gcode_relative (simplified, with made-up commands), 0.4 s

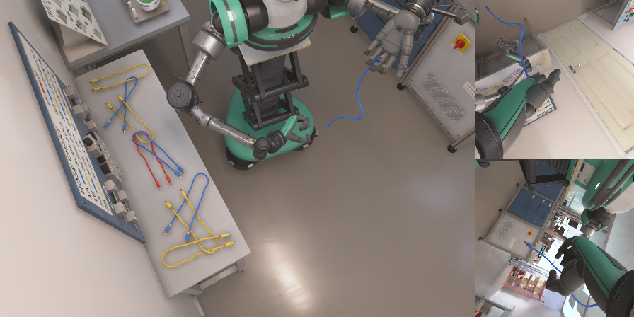R 455 -43 1004, 36 89 -29, -93 38 -1, 14, tips 17 26 107, 17 68 108, 6 43 74, -10 40 66, -22 39 60. L 514 44 1463, 47 -83 30, -15 27 95, 0, tips 64 -96 80, 23 -81 105, 4 -84 110, -13 -78 106, -32 -69 92. Base. Camera 913 -465 2209, -35 11 -93, 35 94 -2

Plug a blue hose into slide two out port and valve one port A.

T1 G91 G1 X0.0 Y0.0 Z0.0 A0.0 B0.0 C0.0 S14.3
T2 M100 (middle) 0.3 0.1 1.1
T2 M100 (ring) -0.2 -0.5 1.0
M100 (base) 1.2 0.4 -0.5
